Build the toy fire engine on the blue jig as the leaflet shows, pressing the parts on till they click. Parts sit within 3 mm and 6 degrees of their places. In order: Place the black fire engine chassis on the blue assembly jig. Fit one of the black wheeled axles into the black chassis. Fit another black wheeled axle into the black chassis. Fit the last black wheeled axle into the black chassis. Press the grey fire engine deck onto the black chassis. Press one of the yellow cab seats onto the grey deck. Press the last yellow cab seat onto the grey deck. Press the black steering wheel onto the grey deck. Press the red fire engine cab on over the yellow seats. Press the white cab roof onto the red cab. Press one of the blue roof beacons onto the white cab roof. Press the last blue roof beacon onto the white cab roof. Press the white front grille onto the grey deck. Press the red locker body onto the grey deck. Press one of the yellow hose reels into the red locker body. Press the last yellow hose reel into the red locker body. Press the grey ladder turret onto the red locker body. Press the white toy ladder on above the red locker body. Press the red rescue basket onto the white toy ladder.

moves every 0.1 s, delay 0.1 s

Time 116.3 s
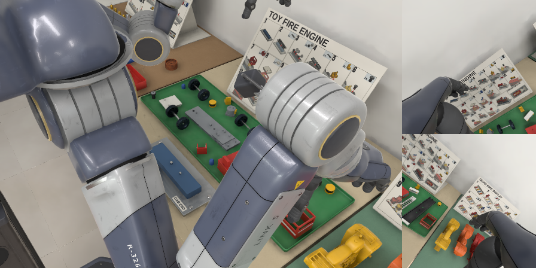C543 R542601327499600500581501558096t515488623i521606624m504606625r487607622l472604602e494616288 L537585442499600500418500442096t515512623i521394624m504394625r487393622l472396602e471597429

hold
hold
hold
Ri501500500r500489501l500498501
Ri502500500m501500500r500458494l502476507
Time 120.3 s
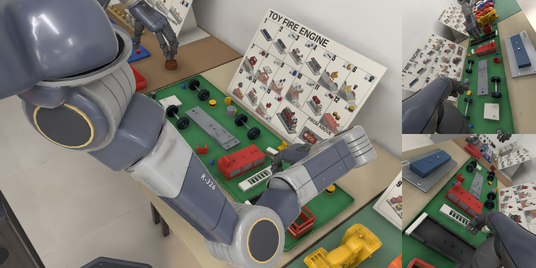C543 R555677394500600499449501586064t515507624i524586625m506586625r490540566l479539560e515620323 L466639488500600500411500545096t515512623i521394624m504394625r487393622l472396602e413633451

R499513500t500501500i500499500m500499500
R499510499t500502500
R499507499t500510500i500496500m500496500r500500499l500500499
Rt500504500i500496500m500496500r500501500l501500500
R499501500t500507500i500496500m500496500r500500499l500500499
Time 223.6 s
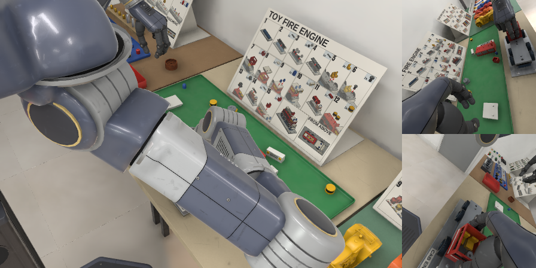C543 R491667399498600499444500583053t516514625i524581626m506581625r490543556l478541551e526598307 L465640488500600500411500545025t515473624i524433625m506433625r490460566l478461559e413633451

R499505499
R499499500
hold
R499500500
hold
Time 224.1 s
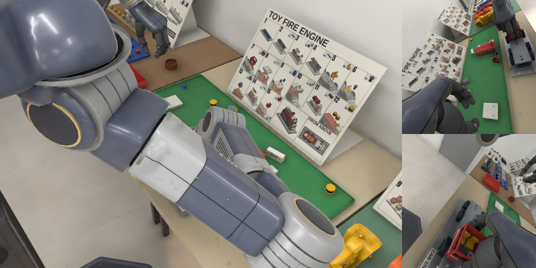C543 R491668399498600499444500583053t516514625i524581626m506581625r490543556l478541551e526598307 L465640488500600500411500545025t515473624i524433625m506433625r490460566l478461559e413633451

hold
Rt501524495m500489498
Rt500521496i499490498m500491498
Rt500509499i500496499m500496499
R499501499t500499500i500501500m500501500
Rt500498500i500502500m500502500
Rt500497500i500503500m500503500
Rt500497500i500504500m500504500
Rt500493500i500506500m500506500r500498503l500499503
Rt500495500i500504500m500504500r500499503
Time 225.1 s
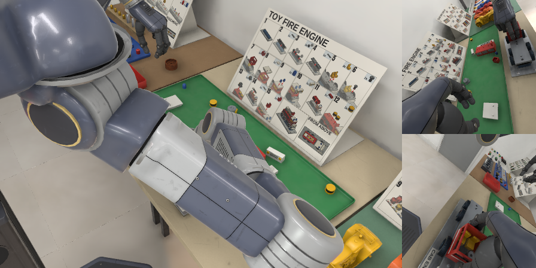C543 R491668399498600499444500583061t515510624i524586625m506585625r490543556l478541551e526599307 L465640488500600500411500545025t515473624i524433625m506433625r490460566l478461559e413633451

Rr500498507l501498506
R499494500 L501504499500503500500t500509500i500492500m500492500
R499485500r500500504l500500503 L504513498500508500500t500517500i500483500m500483500
R500474499r500500502l500500502 L508523496500513500500t500520500i500480500m500480500
R502464498r500500502 L511531495500517500500
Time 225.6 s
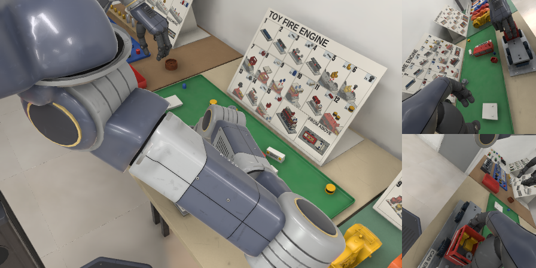C543 R491665399498600499444500583068t515505624i524589625m506588625r490541563l478539557e526597306 L466642488500600500413500550039t515480625i524426625m506426625r490460566l478461559e413633451

R511460493500503500500l501500502 L514537495500520500500
R527463486500506499500 L515541495500523499500
R540472479500509499500r500499501e491478468 L514539494501522499500
R548484474500511500500l500500501e485482466 L512534494501519500500
R552491473500512500500 L509527496500514500500
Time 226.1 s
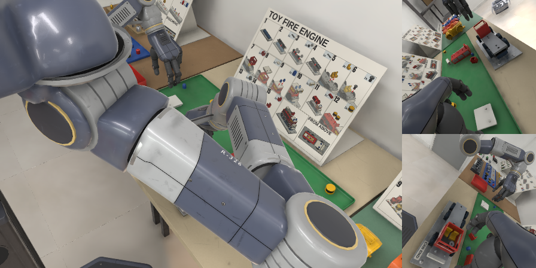C543 R505646392499600499453500588068t515505624i524589625m506589625r490540566l479540559e524585292 L475665485499600500441500581067t515494624i524412625m507412625r490460566l478461559e416631453

R554493473500512500500 L505520498500507499500
R553493473500512499500 L501513499
R552493473500512499500e488494485 L499505499501501500500
R549493474500512499500e492493490
R544494477499510499500e495497494
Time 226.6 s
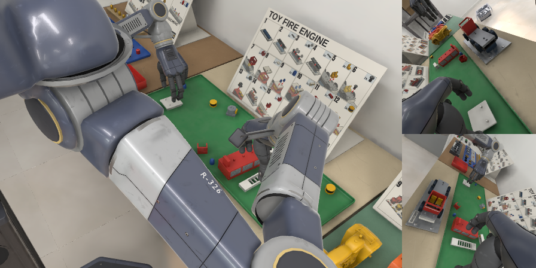C543 R534642378500600500475500597069t515505624i524589625m506589625r490540566l479539560e515583281 L477673485499600500450499587067t515494624i524412625m507412625r490460566l478461559e417630454

R536495482499508499500e498498497
R527496487500506499500e500497499 L499500500
R516497492500504500500
R505499496
R500499499
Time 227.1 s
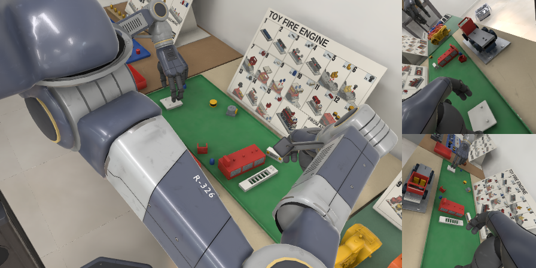C543 R550640370500600500487500599069t515505624i524589625m506589625r490540566l479539560e514582280 L477673485499600500450499587067t515494624i524412625m507412625r490460566l478461559e417630454

hold
hold
L499507501500499499500
L500514502
L500517501
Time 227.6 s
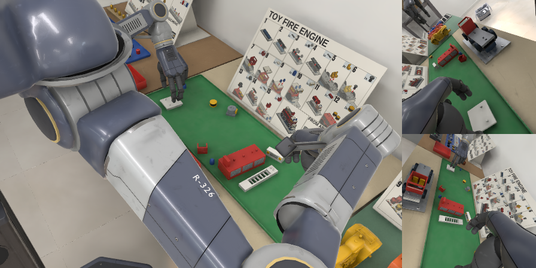C543 R550640370500600500487500599069t515505624i524589625m506589625r490540566l479539560e514582280 L477675485500600500449500586067t515494624i524412625m507412625r490460566l478461559e417631454

L499517500t500495500i500504500m500504500
L499514500i500505500m500505500
L499509500i500505500m500505500
L499504500t500494500
Lt500499500
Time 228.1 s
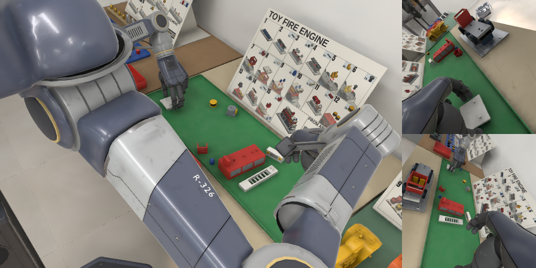C543 R550640370500600500487500599069t515505624i524589625m506589625r490540566l479539560e514582280 L477682485500600500449500586058t515490624i524417625m506417625r490460566l478461559e417631453

L499500500t500493500i500504500m500504500r500500499l501499500
Lt500497500i500504500r500500501
Lt500496500i500505500m500505500r500500501
Li500502500m500501500r500500501
Lt501487498i500505499m500505499r500500497l500500498
Lt501478496i499509499m500509498
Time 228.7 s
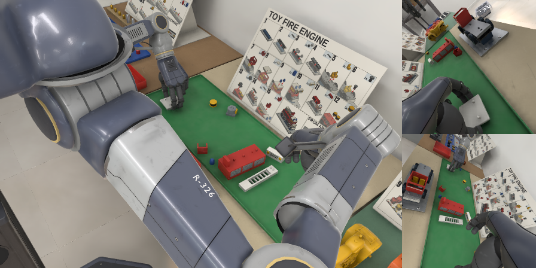C543 R550640370500600500487500599069t515505624i524589625m506589625r490540566l479539560e514582280 L477683485500600500449500586051t515486625i524420625m506420625r490460567l479461559e417631453

Lt501476496i499511499m499510498l500500497
Lt501476495i499513498m499512497r500500497
Lm499513497r500500497l501500498
Lt502477495l501499498
Lr500500497l500499498
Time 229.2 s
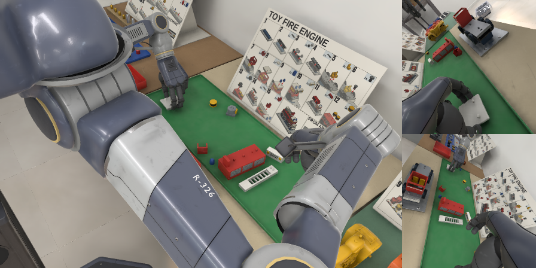C543 R550640370500600500487500599069t515505624i524589625m506589625r490540566l479539560e514582280 L477683485500600500449500586048t515484624i524421625m506420625r490460562l479460556e417631453

hold
L499498500r500499497l500500498
L499489499500499500500
L499479496500497500500r500499498l500499498
L501474482500491499500
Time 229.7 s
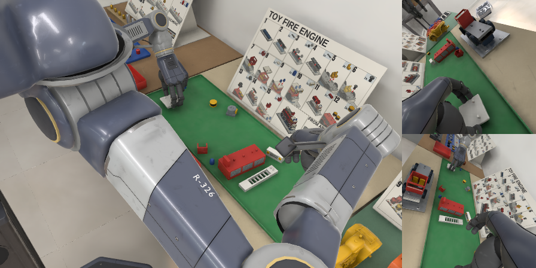C543 R550640370500600500487500599069t515505624i524589625m506589625r490540566l479539560e514582280 L477678484500600501448500585048t515484624i524421625m506421625r490459558l479459552e417631452

L504473467500483499500
L507477452499475500500r499499499l500499499
L508482443499469500500
L509484440500467500500
L509484440500467500500r500498499
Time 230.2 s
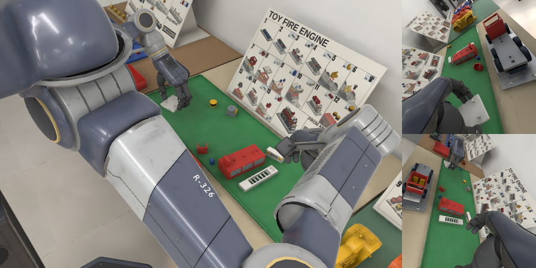C543 R550640370500600500487500599069t515505624i524589625m506589625r490540566l479539560e514582280 L481667459500600501414500551048t515484624i524421625m506421625r490458556l478458551e407639427

L509484440500467500500
L508484440500467500500
L508484443500468500500
L508485446499470499500
L508486449499472499500
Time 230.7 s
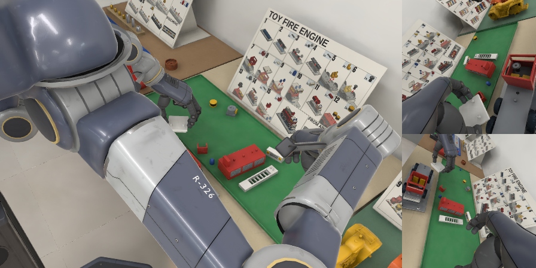C543 R550640370500600500487500599069t515505624i524589625m506589625r490540566l479539560e515582281 L487658427499600501400499493048t515484624i524421625m506421625r490457556l478458551e392638412

L507487451500472500500
L507487453500473500500
L507489456500474500500t501483496i499510499m500509499
L505495464500478500500t500491498i500508499m500507499
L497501508500504500500t498510505i501499502m501500503r500503510l501503509
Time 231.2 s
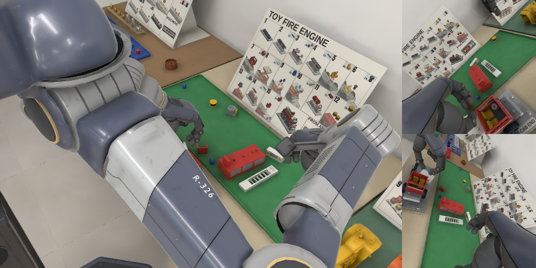C543 R550640370500600500487500599069t515505624i524589625m506589625r490540566l479539560e515582281 L490652403499600501412500452010t517459619i523435623m506434622r490457556l478458551e406640425

Lt498511505i501498502m501500503
Lt499508504i501499502m501500502r500502509
Lt500499501i500503500m500504500
Lt500496500i500504500m500505500
L501500501t500506500i500497500m500497500
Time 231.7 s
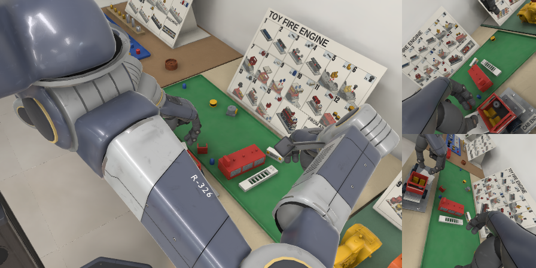C543 R550640370500600500487500599069t515505624i524589625m506589625r490540566l479539560e515582281 L489653407499600501409500459014t515466624i524437625m507437625r490460566l479461560e403640424

L499495501t500516500i500488500m500487500
L498490500t500524500i500479500m500478500
L498491500t500523500i500479500m500478500
hold
hold
